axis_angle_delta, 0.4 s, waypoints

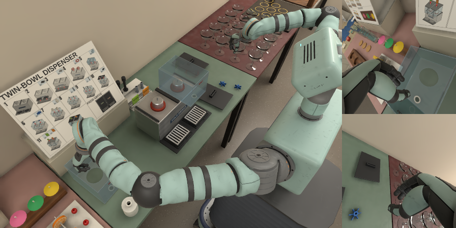R 481 -380 1041, 0 0 -100, 82 -57 0, 20, tips 12 23 104, 17 56 105, 3 56 105. L 563 490 979, -7 -31 -95, -22 -92 32, 20, tips 12 -23 105, 18 -55 105, 3 -56 105. Base. Camera 65 618 1807, 40 -48 -78, -76 -64 1

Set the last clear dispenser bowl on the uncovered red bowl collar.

right position: 0.0 0.0 0.0; gripper: 2.0; thumb: 0.0 0.0 0.0; index: 0.0 0.0 0.0; middle: 0.0 0.0 0.0
left position: 0.7 6.0 -1.3; rotation: -0.23 0.02 0.97 18.9; gripper: 1.9; thumb: 0.0 0.0 0.0; index: 0.0 0.0 0.0; middle: 0.0 0.0 0.0
base: 0.0 0.0 0.0
